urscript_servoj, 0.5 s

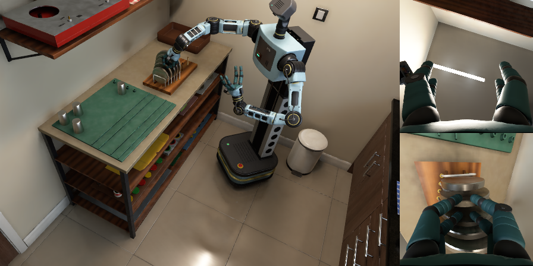R joints 84 34 -84 71 -122 88 -97, 644 -282 1020, 31 -33 -89, 62 -64 45, 13, tips 19 -14 131, 19 15 131, -19 14 131, -19 -15 131. L joints 9 47 -41 114 33 66 -71, 404 131 1195, 24 -41 88, 89 46 -4, 112, tips 19 66 131, 19 -66 131, -19 -66 131, -19 66 131. Torso joints 748. Base. Camera 1136 1332 2128, -31 -63 -72, -93 35 10
servoj([1.4739, 0.5991, -1.4705, 1.2397, -2.1301, 1.5287, -1.6905]) # right
rq_move(226) # right
set_thumb([0.019, -0.014, 0.131]) # right
set_index([0.019, 0.015, 0.131]) # right
set_middle([-0.019, 0.014, 0.131]) # right
set_ring([-0.019, -0.015, 0.131]) # right
servoj([0.1532, 0.8171, -0.7206, 1.9905, 0.5714, 1.1449, -1.2316]) # left
rq_move(0) # left
set_thumb([0.019, 0.066, 0.131]) # left
set_index([0.019, -0.066, 0.131]) # left
set_middle([-0.019, -0.066, 0.131]) # left
set_ring([-0.019, 0.066, 0.131]) # left
set_torso([0.748])
set_base([0.000, 0.000, 0.0000])

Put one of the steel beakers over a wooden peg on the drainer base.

servoj([1.4753, 0.5707, -1.4719, 1.2034, -2.1316, 1.5230, -1.6970]) # right
rq_move(227) # right
set_base([0.000, 0.000, 0.0001])
